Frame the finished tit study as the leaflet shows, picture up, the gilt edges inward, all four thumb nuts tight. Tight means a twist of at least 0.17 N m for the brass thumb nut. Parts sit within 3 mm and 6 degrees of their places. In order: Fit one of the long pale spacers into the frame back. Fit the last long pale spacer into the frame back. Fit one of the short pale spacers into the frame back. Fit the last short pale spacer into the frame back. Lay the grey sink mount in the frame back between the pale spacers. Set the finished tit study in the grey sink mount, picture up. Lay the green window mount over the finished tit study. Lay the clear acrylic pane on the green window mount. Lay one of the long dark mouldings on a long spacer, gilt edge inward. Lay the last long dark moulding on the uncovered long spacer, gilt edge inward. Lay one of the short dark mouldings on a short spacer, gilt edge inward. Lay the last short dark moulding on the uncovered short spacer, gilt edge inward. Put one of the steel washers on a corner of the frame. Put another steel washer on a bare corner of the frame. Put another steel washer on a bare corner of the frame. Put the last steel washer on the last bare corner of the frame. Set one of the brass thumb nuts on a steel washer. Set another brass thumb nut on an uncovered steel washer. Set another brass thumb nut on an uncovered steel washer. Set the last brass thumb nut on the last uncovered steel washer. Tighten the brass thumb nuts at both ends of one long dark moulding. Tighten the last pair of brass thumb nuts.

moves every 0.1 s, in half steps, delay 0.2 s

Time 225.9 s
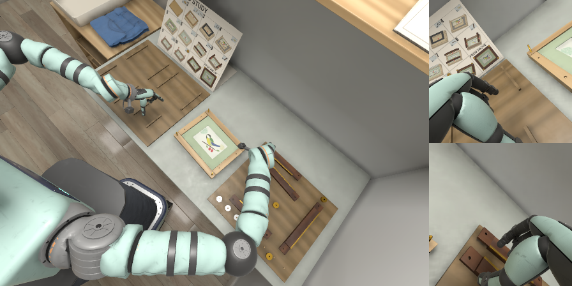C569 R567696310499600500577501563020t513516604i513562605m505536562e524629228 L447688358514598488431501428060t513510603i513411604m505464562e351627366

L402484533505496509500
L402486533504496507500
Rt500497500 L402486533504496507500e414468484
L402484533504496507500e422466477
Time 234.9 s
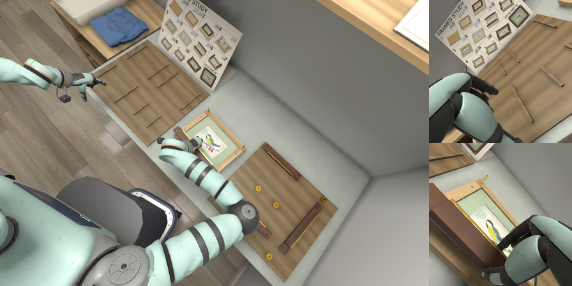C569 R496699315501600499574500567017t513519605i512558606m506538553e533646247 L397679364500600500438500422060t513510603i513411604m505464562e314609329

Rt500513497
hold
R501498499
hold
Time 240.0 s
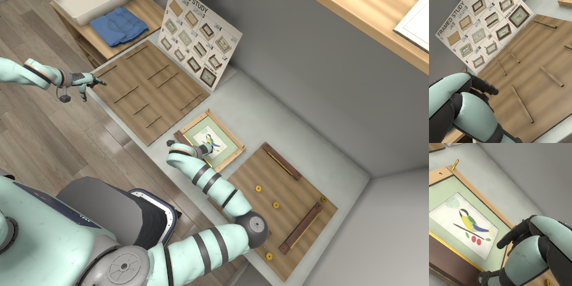C569 R513696303502600500588499548026t513513605i512566606m505536562e538641236 L397678364500600500438500422060t513510603i513411604m505464562e314609329

R586498440499534499500
R586498440499534499500
R586496440500536500500
R585496442500536500500
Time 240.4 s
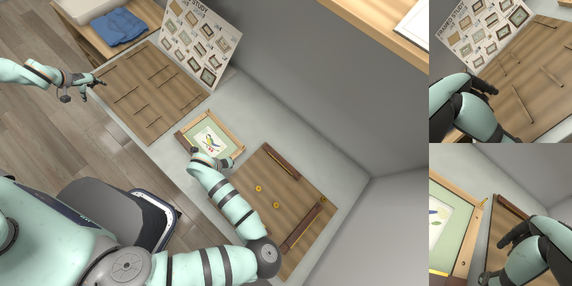C569 R533696290501600499597499523026t512513604i512566606m505536562e542635221 L397678364500600500438500422060t513510603i513411604m505464562e314609329

R585498442500534500500
R586498440499534499500
R585498439499534499500
R583496440501534499500
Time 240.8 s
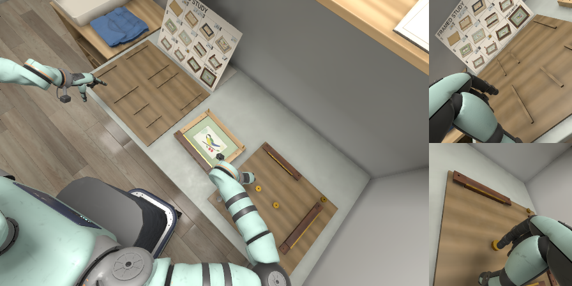C569 R550696279501600499600499500026t512513604i512566606m505536562e542628210 L397678363500600500438500422060t513510603i513411604m505464562e314609329

R585496442501536499500
R585496442500536500500
R585496442500534500500
R585496442499534499500
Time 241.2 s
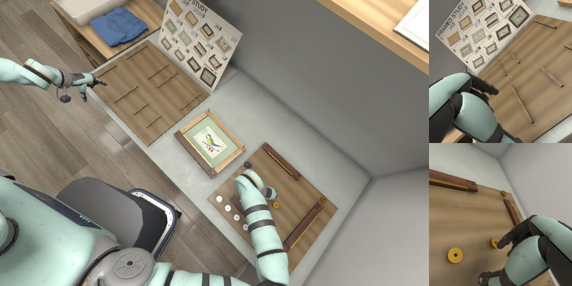C569 R571696264500600499596500471026t512513604i512566606m505536562e541623203 L397678363500600500438500422060t513510603i513411604m505464562e314609329

R583498440499534499500
R583496440501534499500
R585496442501534499500
R585498442500534497500
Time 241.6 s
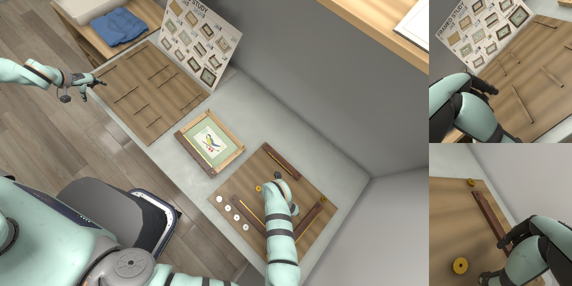C569 R587696253499600500586500450026t512513604i512566606m505536562e541623201 L397678363500600500438500422060t513510603i513411604m505464562e314609329

R581500443499534499500
R567514452499528499500
R548528464499520499500
R525520480500510497500
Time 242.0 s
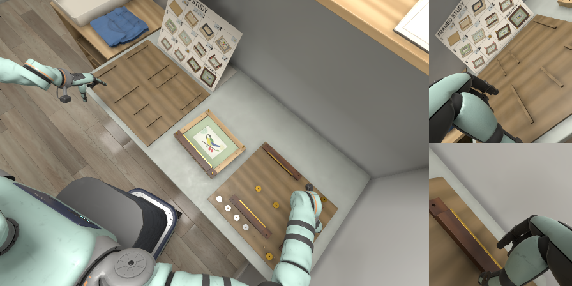C569 R605697241499600500571501430026t512513605i512566606m505536562e542627205 L397678363500600500438500422060t513510603i513411604m505464562e314609329

hold
R497498500499500499500
hold
hold
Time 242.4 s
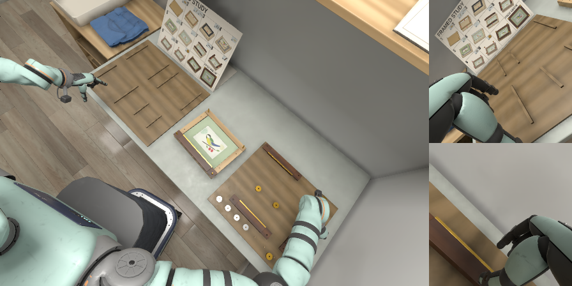C569 R609700239500600500568500427026t512513605i512566606m505536562e542630207 L397678363500600500438500422060t513510603i513411604m505464562e314609329

hold
R499496499
hold
R497494500
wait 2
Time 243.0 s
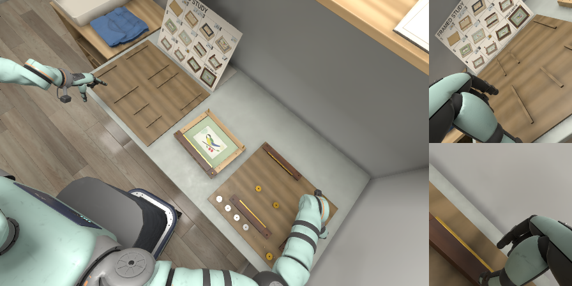C569 R609700239500600499568500427026t512513604i512566606m505536562e542630207 L397678363500600500438500422060t513510603i513411604m505464562e314609329

hold
R499518499
R499538499
R499540501e498522515
R499532501501500499500e499518514
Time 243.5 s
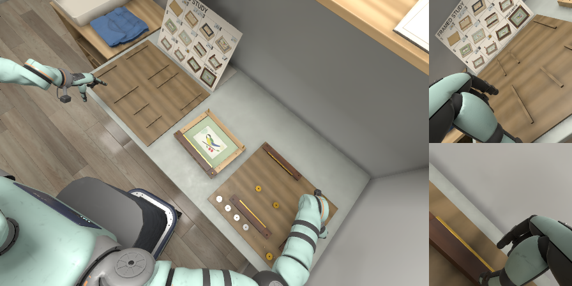C569 R609703239500600499568500427026t512513604i512566606m505536562e542633208 L397678363500600500438500422060t513510603i513411604m505464562e314609329

R497522500e499514511
R499514499
R497510500
R497510500t500503500i500496500
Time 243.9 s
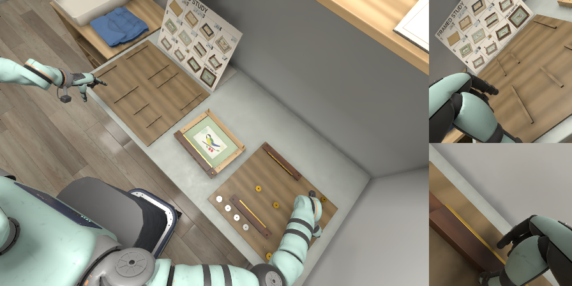C569 R609710239500600500568500427026t512513604i512566606m505536562e542636211 L397678364500600500438500422060t513510603i513411604m505464562e314609329

R499506499t500505500i500494500
R499502499i500494500
Rt500505500i500493500
Rt500504500i500493500
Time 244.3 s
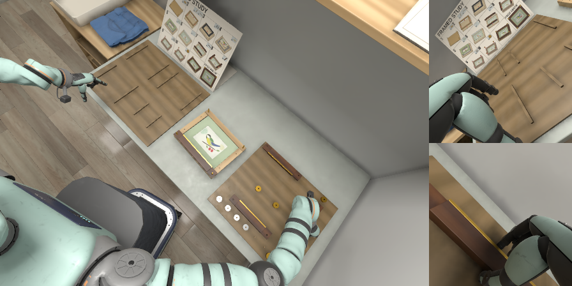C569 R609713239500600500568500427021t512516605i512562606m506536562e541637211 L397678363500600500438500422060t513510603i513411604m505464562e314609329

Rt500501500i500498500
Rt500504499i501494498
Rt501509498i502489497m500500498
R497486500t501513497i502486496m500500497
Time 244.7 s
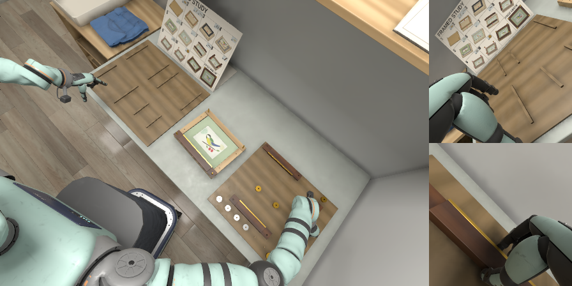C569 R609713239500600500568500427017t512517605i512558606m506536562e541637211 L397678363500600500438500422060t513510603i513411604m505464562e314609329

R496474498
R497460497t501513497m500500497
R499448499m500500497
R499438499
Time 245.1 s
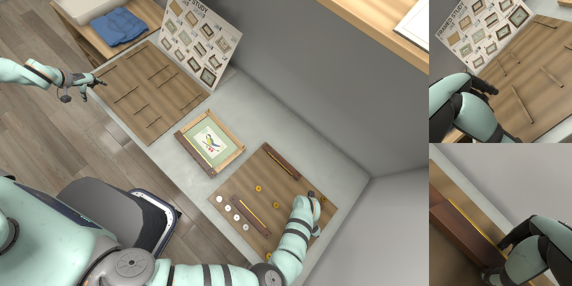C569 R609709239500600500568500427016t513518604i512557605m506536559e542635209 L397678363500600500438500422060t513510603i513411604m505464562e314609329

R497440500m500500497
R497460500
hold
Rm500501498
